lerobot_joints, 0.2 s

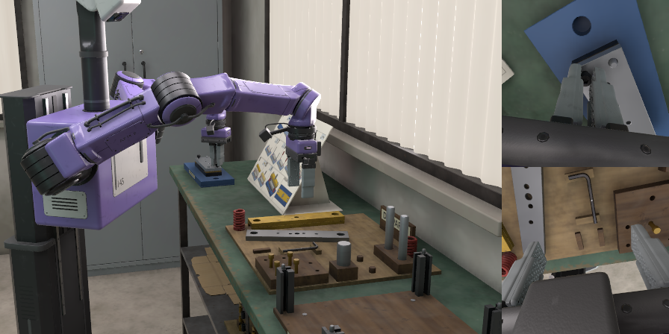R joints 123 -15 54 53 -8 -96 52, 528 101 963, 0 0 -100, 49 -87 0, 94. L joints 68 134 91 91 80 88 -166, 118 725 850, 1 0 -100, -100 10 -1, 12. Torso joints 657. Base. Camera 794 -1401 1404, -24 94 -25, 97 25 0
{"right_j1.pos": 122.8, "right_j2.pos": -14.7, "right_j3.pos": 53.6, "right_j4.pos": 53.4, "right_j5.pos": -8.1, "right_j6.pos": -96.1, "right_j7.pos": 52.0, "right_grip.pos": 100, "left_j1.pos": 68.3, "left_j2.pos": 133.8, "left_j3.pos": 90.6, "left_j4.pos": 91.1, "left_j5.pos": 79.7, "left_j6.pos": 88.1, "left_j7.pos": -166.0, "left_grip.pos": 13, "t1.pos": 657.3, "forward.pos": 0.0, "left.pos": 0.0, "turn_left.pos": 0.0}

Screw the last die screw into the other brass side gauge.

{"right_j1.pos": 122.7, "right_j2.pos": -14.7, "right_j3.pos": 53.7, "right_j4.pos": 53.1, "right_j5.pos": -8.3, "right_j6.pos": -96.0, "right_j7.pos": 52.0, "right_grip.pos": 100, "left_j1.pos": 68.4, "left_j2.pos": 133.5, "left_j3.pos": 90.3, "left_j4.pos": 90.9, "left_j5.pos": 79.8, "left_j6.pos": 88.0, "left_j7.pos": -165.9, "left_grip.pos": 0, "t1.pos": 657.1, "forward.pos": 0.0, "left.pos": 0.0, "turn_left.pos": 0.0}
